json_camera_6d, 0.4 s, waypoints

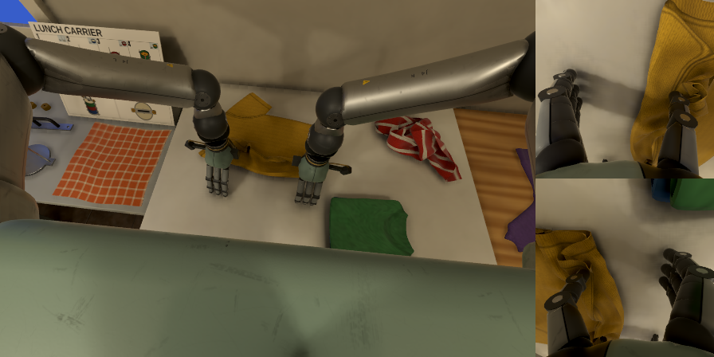R 119 11 719, -2 43 90, -15 89 -43, 105, tips 0 -62 145, 23 61 147, 0 61 146, -23 61 146. L -130 -27 738, -1 43 90, 27 -87 42, 126, tips 0 76 145, 23 -74 147, 0 -74 147, -23 -74 147. Base. Head 6 64. Camera 1495, 0 -43 -90
{"right": {"position": [0.119, 0.011, 0.719], "rotation": [0.989, 0.142, -0.042, -0.146, 0.891, -0.430], "gripper": 0.105, "thumb": [0.000, -0.062, 0.145], "index": [0.023, 0.061, 0.147], "middle": [0.000, 0.061, 0.146], "ring": [-0.023, 0.061, 0.146]}, "left": {"position": [-0.130, -0.027, 0.738], "rotation": [-0.963, -0.246, 0.112, 0.270, -0.867, 0.419], "gripper": 0.126, "thumb": [0.000, 0.076, 0.145], "index": [0.023, -0.074, 0.147], "middle": [0.000, -0.074, 0.147], "ring": [-0.023, -0.074, 0.147]}, "base": [0.000, 0.000, 0.000], "head": [0.098, 1.122]}

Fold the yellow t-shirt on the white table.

{"right": {"position": [0.120, 0.012, 0.721], "rotation": [0.989, 0.142, -0.044, -0.146, 0.886, -0.440], "gripper": 0.107, "thumb": [0.000, -0.064, 0.145], "index": [0.023, 0.061, 0.146], "middle": [0.000, 0.061, 0.146], "ring": [-0.023, 0.061, 0.146]}, "left": {"position": [-0.129, -0.030, 0.743], "rotation": [-0.963, -0.247, 0.112, 0.271, -0.861, 0.430], "gripper": 0.126, "thumb": [0.000, 0.075, 0.146], "index": [0.023, -0.074, 0.146], "middle": [0.000, -0.074, 0.147], "ring": [-0.023, -0.074, 0.147]}, "base": [0.000, 0.000, 0.000], "head": [0.098, 1.121]}
